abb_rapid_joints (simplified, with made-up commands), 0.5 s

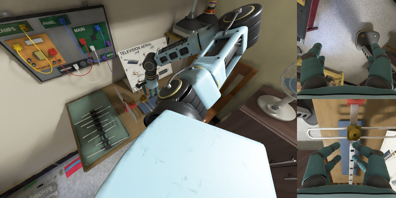R joints 47 123 -76 130 93 -58 40, 244 -464 922, 0 1 -100, 86 -51 -1, 27, tips 19 -22 131, 19 21 131, -19 22 131, -19 -22 131. L joints -67 77 94 122 100 -115 111, 303 439 1112, 0 0 -100, 0 -100 0, 112, tips 19 66 131, 19 -66 131, -19 -66 131, -19 66 131. Torso joints 723. Base. Head -66 52. Camera 81 -69 1416, 25 -56 -79, -91 -41 0
T_ROB_R: MoveAbsJ [46.7,122.6,-75.7,130.3,93.0,-58.1,40.1], v10, fine, tool0;
T_ROB_R: g_MoveTo 27.4;
T_ROB_R: Set_thumb [18.7,-22.2,130.8];
T_ROB_R: Set_index [18.6,21.4,130.9];
T_ROB_R: Set_middle [-18.6,22.4,130.9];
T_ROB_R: Set_ring [-18.6,-22.0,130.8];
T_ROB_L: MoveAbsJ [-67.3,76.9,94.1,121.6,100.1,-115.0,110.5], v10, fine, tool0;
T_ROB_L: g_MoveTo 111.7;
T_ROB_L: Set_thumb [18.6,66.0,131.1];
T_ROB_L: Set_index [18.6,-66.1,131.0];
T_ROB_L: Set_middle [-18.6,-66.1,131.0];
T_ROB_L: Set_ring [-18.6,66.1,131.1];
Set_torso [723.1];
Set_base [0.0,0.0,0.0];
Set_head [-66.1,52.0];

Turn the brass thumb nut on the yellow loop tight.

T_ROB_R: MoveAbsJ [46.5,117.8,-73.0,124.6,94.1,-61.1,39.1], v50, fine, tool0;
T_ROB_R: g_MoveTo 28.3;
T_ROB_R: Set_thumb [18.5,-21.7,131.2];
T_ROB_R: Set_index [18.6,22.3,130.9];
T_ROB_R: Set_middle [-18.6,23.0,130.7];
T_ROB_R: Set_ring [-18.6,-21.8,130.8];
T_ROB_L: MoveAbsJ [-67.3,77.0,94.1,121.6,100.0,-114.9,110.5], v10, fine, tool0;
Set_base [0.1,0.1,0.0];
